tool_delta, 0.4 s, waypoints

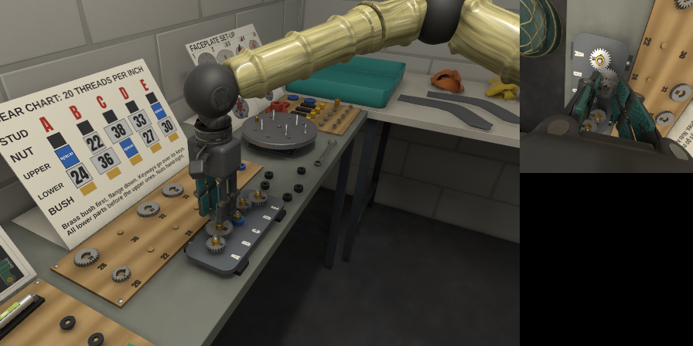R -76 425 551, -1 100 0, -84 0 54, 29. Camera 509, 1 53 85, 100 -1 0

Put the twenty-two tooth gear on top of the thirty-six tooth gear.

R500500505501500499471
